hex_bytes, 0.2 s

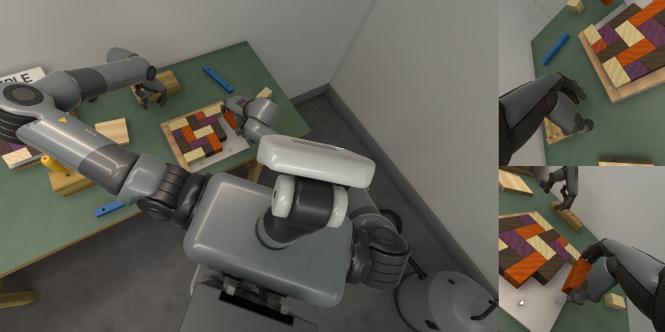R 22 801 539, -4 99 10, -62 -11 78, 68, tips 17 5 124, 27 89 125, 6 89 124, -14 43 56. L -280 817 594, -29 94 -17, -72 -33 -61, 45, tips 17 -16 124, 26 -78 125, 6 -78 125, -13 -40 66. Base. Camera 905, 9 91 40, 99 -10 0

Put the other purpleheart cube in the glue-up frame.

8868708598BB83896171F80080080080080080080080080080080080060F96488183578A790875800800800800800800800800800800800800800800800
